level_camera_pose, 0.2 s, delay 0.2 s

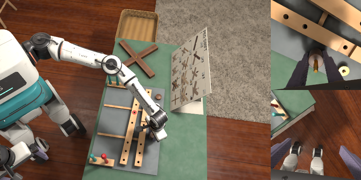R -371 844 124, 0 100 0, -78 0 -63, 128. L 120 1139 336, 0 100 0, -45 0 89, 35. Base. Camera 1172, 2 88 47, 100 -2 0
R407711281500600500422500437128 L530785334500600500455500589035 B500500500

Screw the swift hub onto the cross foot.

L529774340500600500447500585030
